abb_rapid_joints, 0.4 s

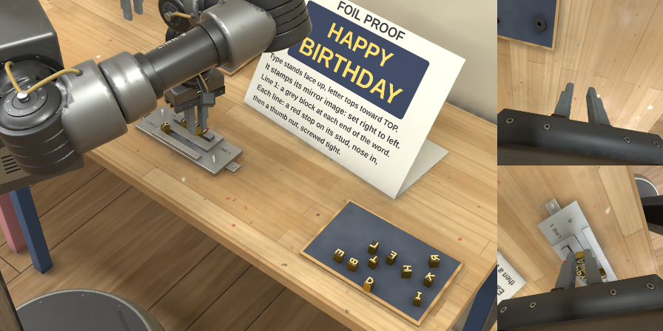R joints 101 -1 -111 114 -67 1 105, 393 -19 74, 0 -1 -100, -99 -13 0, 15. L joints 113 55 -122 129 -73 3 -86, 403 361 119, 0 0 -100, -91 -41 0, 23. Torso joints 768. Base. Camera -10 -1035 1055, 32 63 -71, 89 -45 1
T_ROB_R: MoveAbsJ [100.5,-0.6,-111.1,114.0,-66.7,1.4,105.4], vmax, fine, tool0;
T_ROB_R: g_MoveTo 14.9;
T_ROB_L: MoveAbsJ [113.5,55.4,-121.7,129.1,-72.6,2.9,-85.6], vmax, fine, tool0;
T_ROB_L: g_MoveTo 22.9;
Set_torso [768.2];
Set_base [0.0,0.0,0.0];

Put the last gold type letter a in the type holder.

T_ROB_R: MoveAbsJ [99.4,-9.8,-110.2,111.5,-66.5,0.4,96.0], vmax, fine, tool0;
T_ROB_R: g_MoveTo 0.0;
T_ROB_L: MoveAbsJ [113.5,55.3,-121.6,129.1,-72.5,2.9,-85.5], vmax, fine, tool0;
